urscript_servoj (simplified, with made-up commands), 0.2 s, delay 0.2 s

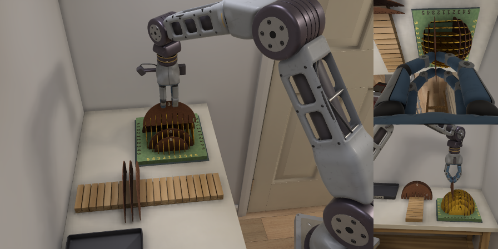R joints 32 32 83 -1 64 38, 825 -336 193, 1 -2 -100, 34 -94 3, 0, tips 18 -7 146, 18 6 146, -18 6 146, -18 -6 146. Torso joints 352. Base. Camera 566 536 854, 17 -75 -64, -97 -23 0
servoj([0.5634, 0.5603, 1.4420, -0.0184, 1.1206, 0.6660])
rq_move(255)
set_thumb([0.018, -0.007, 0.146])
set_index([0.018, 0.006, 0.146])
set_middle([-0.018, 0.006, 0.146])
set_ring([-0.018, -0.006, 0.146])
set_torso([0.352])
set_base([0.000, 0.000, 0.0000])

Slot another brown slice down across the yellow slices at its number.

servoj([0.5629, 0.5858, 1.4830, -0.0193, 1.0546, 0.6681])
set_thumb([0.018, 0.004, 0.141])
set_index([0.018, -0.009, 0.138])
set_middle([-0.018, -0.009, 0.139])
set_ring([-0.018, 0.008, 0.138])
